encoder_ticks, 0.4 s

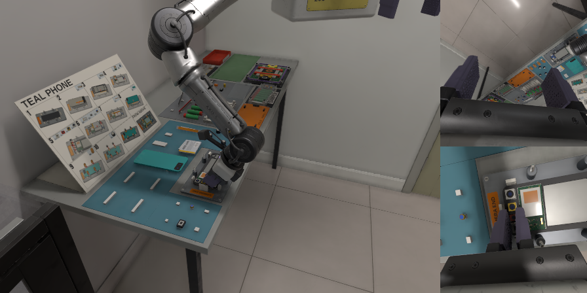R joints 55 57 -106 92 59 -82 -6, 344 -463 841, -32 -48 -82, -83 56 0, 10. L joints 99 8 -82 96 100 -99 90, 444 -66 1290, 0 0 -100, 0 -100 0, 94. Torso joints 491. Base. Camera 1007 -599 1413, -80 20 -56, 24 97 0
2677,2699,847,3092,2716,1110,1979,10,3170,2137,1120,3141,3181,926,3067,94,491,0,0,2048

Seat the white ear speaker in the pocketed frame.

2677,2699,847,3092,2716,1109,1980,25,3170,2138,1120,3141,3181,926,3067,94,491,0,0,2048
